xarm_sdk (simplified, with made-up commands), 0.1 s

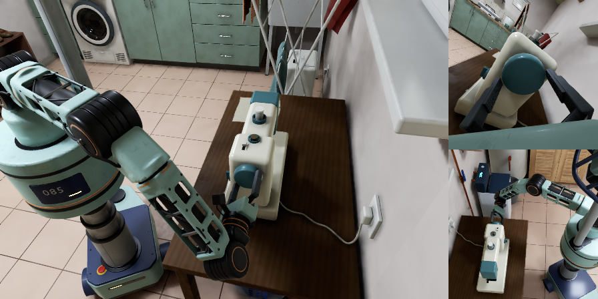R 380 516 214, -84 54 0, 36 58 73, 80. Camera 874 324 829, -71 19 -68, 31 95 -5
arm.set_servo_cartesian([380.3, 516.1, 213.9, 90.1, -43.0, -122.5])
arm.set_gripper_position(850)

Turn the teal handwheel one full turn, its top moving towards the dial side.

arm.set_servo_cartesian([377.8, 517.3, 214.4, 90.2, -43.0, -122.5])
